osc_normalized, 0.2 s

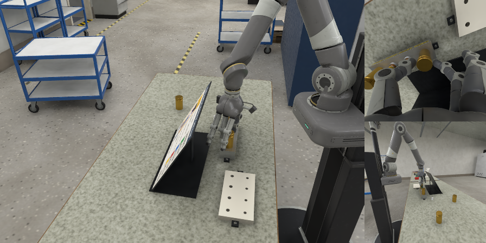R 423 -35 116, 0 0 -100, 65 76 0, 42, tips 0 -35 176, 30 96 176, 0 30 178, -30 108 170. Base. Camera 652 1032 854, -3 -84 -54, -100 5 -2

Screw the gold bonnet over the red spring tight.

[0.003, -0.002, 0.000, 0.001, -0.001, 0.556, 0.37, 0.000, 0.006, 0.000, 0.000, 0.099, -0.065, 0.000, 0.000, 0.000, 0.000, 0.050, -0.048, 0.000, 0.000, 0.000]
